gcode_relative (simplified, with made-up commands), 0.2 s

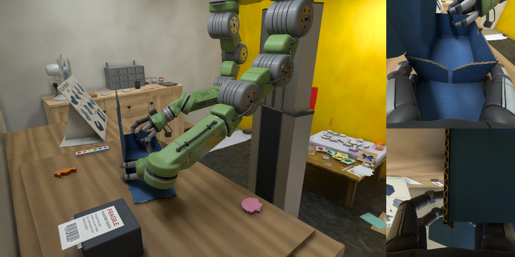R 555 -96 78, 89 -9 -45, 8 100 -5, 8, tips 19 -10 129, 18 13 129, -18 4 130, -18 -6 129. L 557 107 40, -5 -91 -42, -100 5 0, 126, tips 19 77 145, 18 -76 145, -18 -78 144, -18 78 145. Base. Camera 719 849 442, -39 -86 -34, -91 42 -2

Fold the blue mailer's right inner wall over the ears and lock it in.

T1 G91 G1 X-1.2 Y-0.2 Z-6.6 A-0.6 B1.8 C0.0 S0.0
T1 M100 (thumb) 0.2 -1.4 1.0
T1 M100 (middle) 0.0 1.5 1.2
T1 M100 (ring) 0.0 -1.0 1.2
T2 G91 G1 X0.0 Y0.0 Z0.0 A0.0 B0.0 C0.0 S122.5
T2 M100 (index) 0.0 -1.2 -0.6
